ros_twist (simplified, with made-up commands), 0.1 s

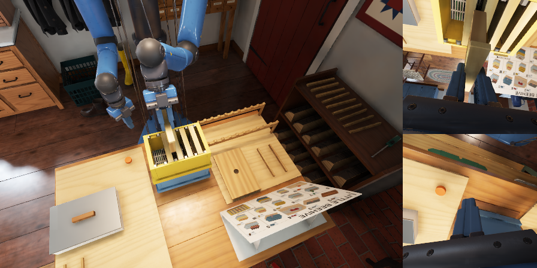R 334 -209 172, 18 11 -98, -50 87 0, 0. L 542 -74 378, 51 -2 -86, 4 100 0, 19. Base. Camera 942 -125 921, -51 22 -83, 35 94 4

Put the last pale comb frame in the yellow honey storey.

right_twist: {linear: {x: 0.000, y: 0.000, z: 0.000}, angular: {x: 0.00, y: 0.00, z: 0.00}}
right_gripper: {position: 0.000}
left_twist: {linear: {x: 0.000, y: 0.000, z: 0.000}, angular: {x: 0.00, y: 0.00, z: 0.00}}
left_gripper: {position: 0.000}
cmd_vel: {linear: {x: -0.009, y: -0.129}, angular: {z: 0.00}}
